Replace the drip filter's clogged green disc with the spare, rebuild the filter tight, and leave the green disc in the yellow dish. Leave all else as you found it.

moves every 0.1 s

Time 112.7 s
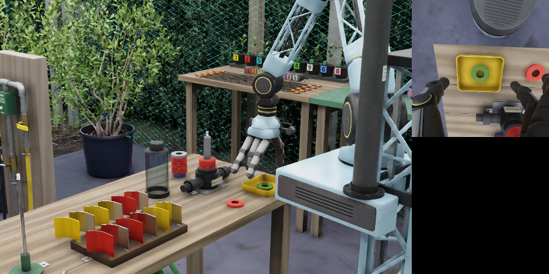C516 R551664730500600500434500425133t500420676i530624657m500577678r470625657e601496697

R496491494500504500500t500507500m500490500
R493492490500506500500t500506500m500489500
R490493488500507500500t500506500m500489500
R489493486500508500500t500507499m500488500
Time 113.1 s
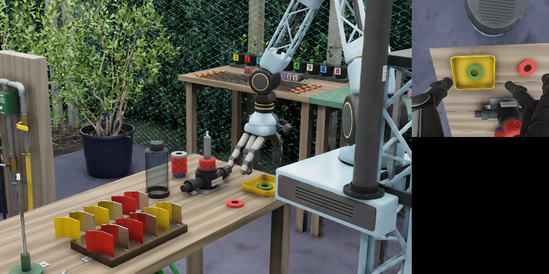C516 R548661726500600501428500431113t500428676i530624657m500564678r470625657e599493693

R489494485499509500500t500508499m500488500
R489495485499509500500t500508499m500488500
R488497485500509500500t500508500m500488500
R488498485500510500500t500509500m500488495
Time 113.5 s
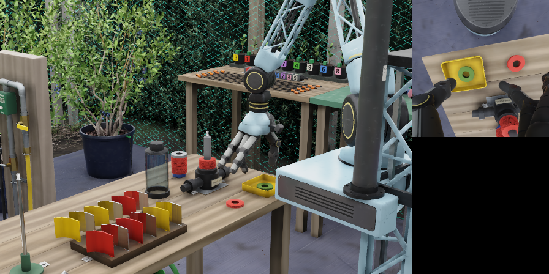C516 R543659719500600500419500441090t500436676i530624657m500550678r470625657e594491689

R488499484500510500500t500509500m500493497
R488499484500510500500t500510500m500495495
R488500484500509500500t500510500m500498496
R487500484500509500500t500510499
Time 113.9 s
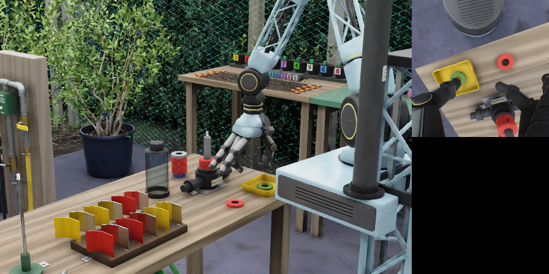C516 R538659713500600500411500454072t500447676i530624657m500542672r470625657e589489685

R488500484500510500500t500510494m500499498
R488499484500510500500t500501500i500500501m500497499
R488499484499510500500t500505501i500498502m500492498r500497502
R488501484499509500500t500503497i500500501m500501500r500499500
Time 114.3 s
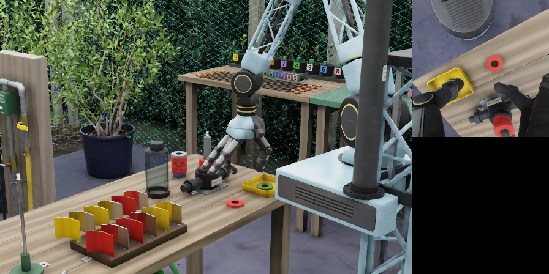C516 R532659706500600500405500467062t500453675i530624658m500537670r470623658e583488681

R489503485500509500500t500505499m500498500
R489505486500508500500t500507498i500499501m500494499r500496503
R490507487500508500500t500500496i500504496m500503500r500502499
R491509488500508500500i500503497m500504501
